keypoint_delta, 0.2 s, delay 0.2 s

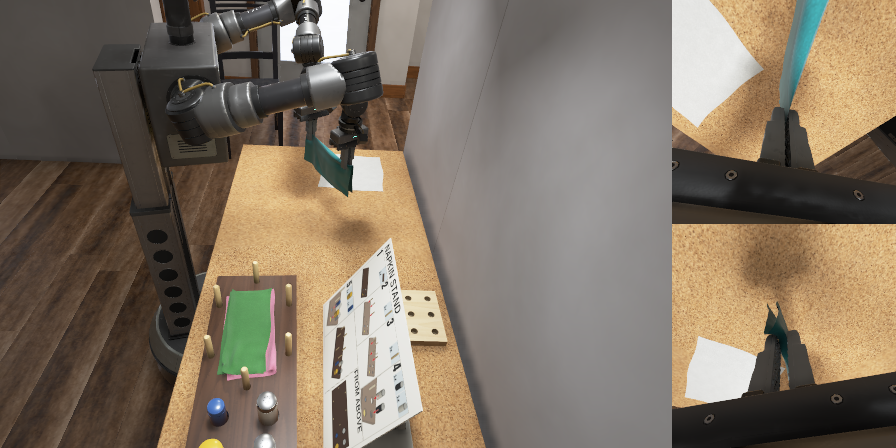R 77 700 1111, 0 100 0, -81 0 -59, 9. L -42 699 1275, 0 100 0, -81 -1 -59, 2. Base. Camera 934, 4 65 76, 100 -6 0

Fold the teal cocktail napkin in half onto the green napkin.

R499500500497500497505500502 L499500500505500503497500497 B500500353
